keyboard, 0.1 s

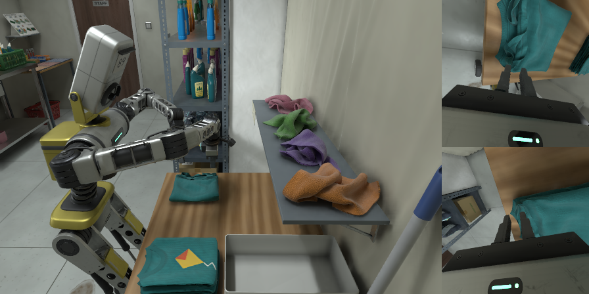R -40 642 1126, 1 97 24, -2 24 -97, 20. L -180 641 1148, 13 87 -47, -2 -47 -88, 20. Base. Camera 1559, 0 45 89, 100 1 0

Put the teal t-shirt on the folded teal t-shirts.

R> d1 r1 s2 L> d1 s2 i1
